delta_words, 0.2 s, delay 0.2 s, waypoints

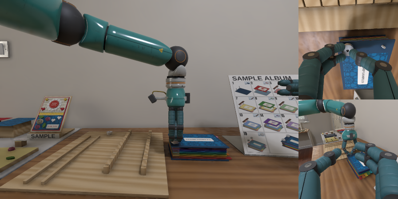R 322 -1 334, -92 0 39, 39 0 92, 26, tips 0 -22 145, 12 21 147, -12 21 146. L 82 146 444, 1 100 0, 15 0 99, 6, tips 0 10 143, 12 -14 145, -12 -12 145. Base. Head 36 4. Camera 213, 0 8 100, 100 0 0

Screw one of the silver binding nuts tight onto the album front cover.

R left 1 away 2 tipaway 0 close 1t500500500i500500500m500500500 L right 1 down 6 away 1 tipaway 1 cw 50 close 6t500480488i500516493m500517492 B500500500
